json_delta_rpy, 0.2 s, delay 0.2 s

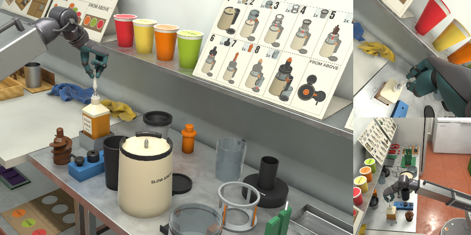R 806 -103 274, 0 0 -100, 98 -18 1, 3, tips 15 40 122, 24 60 122, 6 56 122, -8 30 67, -17 31 59. Base. Camera -112 -1040 711, 77 49 -41, 56 -83 6

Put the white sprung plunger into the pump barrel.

{"arm": {"position": {"x": 0.5, "y": 0.3, "z": -15.6}, "grip": 0.00}}
